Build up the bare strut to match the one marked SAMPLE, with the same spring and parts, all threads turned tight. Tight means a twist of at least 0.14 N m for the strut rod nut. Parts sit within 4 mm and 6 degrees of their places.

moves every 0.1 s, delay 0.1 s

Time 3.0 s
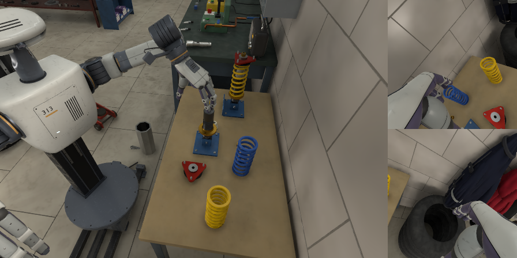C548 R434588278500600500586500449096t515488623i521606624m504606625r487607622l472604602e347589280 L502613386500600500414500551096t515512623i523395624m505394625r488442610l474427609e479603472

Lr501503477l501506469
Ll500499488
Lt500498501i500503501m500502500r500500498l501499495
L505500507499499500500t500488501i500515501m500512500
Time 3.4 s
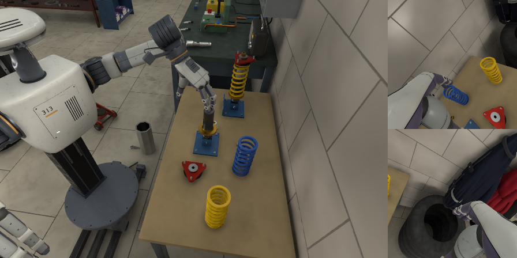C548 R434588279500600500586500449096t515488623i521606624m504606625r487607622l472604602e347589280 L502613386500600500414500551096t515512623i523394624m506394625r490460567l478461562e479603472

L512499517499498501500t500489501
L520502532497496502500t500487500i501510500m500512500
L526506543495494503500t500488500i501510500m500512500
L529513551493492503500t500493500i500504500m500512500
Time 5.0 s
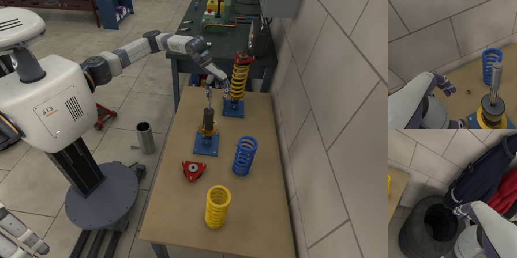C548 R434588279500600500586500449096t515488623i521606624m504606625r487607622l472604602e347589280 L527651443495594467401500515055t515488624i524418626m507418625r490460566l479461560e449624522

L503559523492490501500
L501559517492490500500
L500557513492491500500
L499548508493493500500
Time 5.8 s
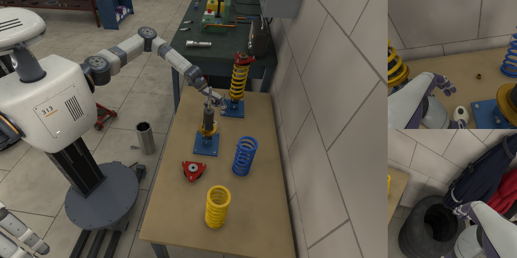C548 R434588279500600500586500449096t515488623i521606624m504606625r487607622l472604602e347589280 L528688454503587450400500494055t515488624i524418626m507418625r490460566l478461559e441624527

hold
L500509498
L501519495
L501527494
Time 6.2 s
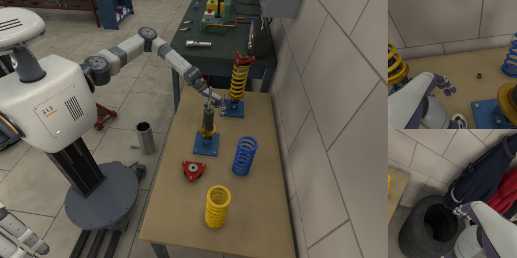C548 R434588279500600500586500449096t515488623i521606624m504606625r487607622l472604602e347589280 L529689454503587450400500494055t515488624i524418626m507418625r490460566l478461559e441624527

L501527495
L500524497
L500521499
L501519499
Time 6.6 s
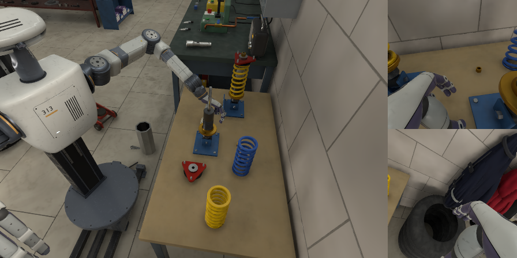C548 R434588278500600500586500449096t515488623i521606624m504606625r487607622l472604602e347589280 L529699452503587450400500494055t515488624i524418626m507418625r490460566l478461559e445626525

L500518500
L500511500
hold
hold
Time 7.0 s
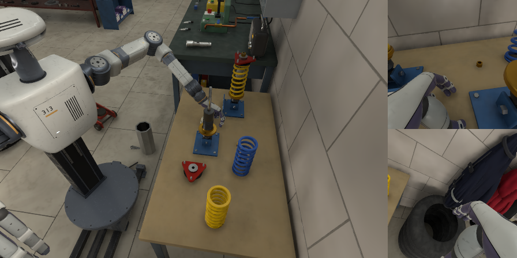C548 R434588278500600500586500449096t515488623i521606624m504606625r487607622l472604602e347589280 L529705451503587450400500494055t516488624i524418626m507418625r490460566l478461559e447628523

hold
L500489500
L500476500
L499461502
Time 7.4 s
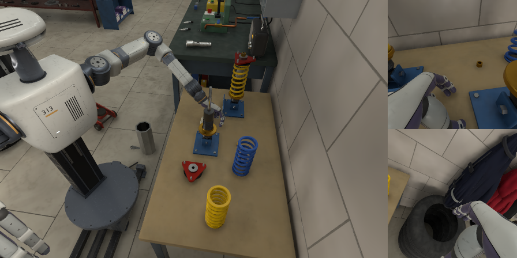C548 R434588279500600500586500449096t515488623i521606624m504606625r487607622l472604602e347589280 L529703451503587450400500494055t516488624i524418626m507418625r490460566l478461559e447628523

L495455505500501500500
L485464516500506500500e473491516
L474481524500511500500e466492519
L471500526500514500500
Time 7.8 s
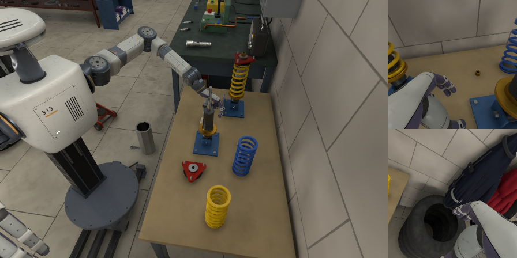C548 R434588278500600500586500449096t515488623i521606624m504606625r487607622l472604602e347589280 L525689455501587450400500498055t516488624i524418626m507418625r490460566l478461559e440624528

L476511519499513500500
L485523509500509500500
L493528501
L498528497
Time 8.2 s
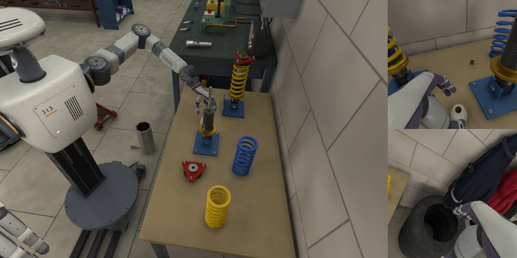C548 R434588279500600500586500449096t515488623i521606624m504606625r487607622l472604602e347589280 L517694461494587450401500512055t515488624i524418626m507418625r490460566l478461559e432622532

L500525499
L500521500
L500518500
L500512499
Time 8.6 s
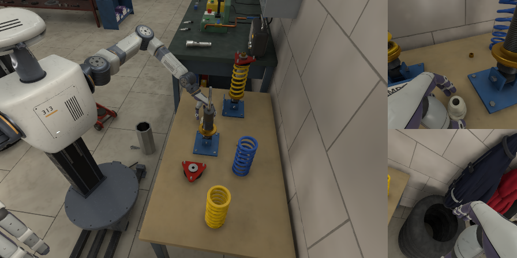C548 R434588279500600500586500449096t515488623i521606624m504606625r487607622l472604602e347589280 L517703461494587450401500512055t516488624i524418626m507418625r490460566l478461559e435623530

L500505500
hold
hold
hold
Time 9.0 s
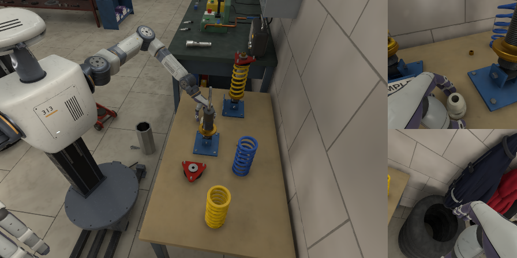C548 R434588279500600500586500449096t515488623i521606624m504606625r487607622l472604602e347589280 L516705461494587451401500512055t516488624i524418626m507418625r490460566l478461559e437624529

Lt499495500i500505500m500505500
hold
Lt500495500i500505500m500505500
Lt500496500i500505500m500505500
Lt500496500i500505500m500505500
